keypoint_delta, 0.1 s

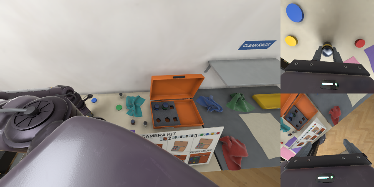R 464 196 26, 0 100 0, 85 0 -52, 110. L -402 690 299, 0 100 1, 75 0 -66, 35. Base. Head 32 54. Camera 734, 0 81 58, 100 0 0

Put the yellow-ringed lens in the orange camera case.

R500500500500500500500500500 L501493500493501506506501495 B500500500 E499500
